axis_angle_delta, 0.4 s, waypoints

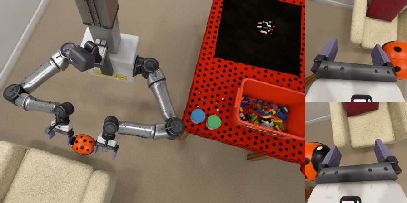R 525 -153 948, 76 -9 -64, -12 -99 0, 91. L 552 98 948, 76 -7 -64, -9 -100 0, 91. Base. Camera 630 326 2187, -32 -3 -95, -20 98 4

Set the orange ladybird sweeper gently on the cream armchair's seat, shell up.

right position: -0.1 0.7 0.0; rotation: 0.77 -0.21 0.60 0.7; gripper: 9.4
left position: -0.2 -0.7 0.0; rotation: -0.55 0.20 -0.81 0.6; gripper: 9.4
base: 3.8 -0.4 -0.1
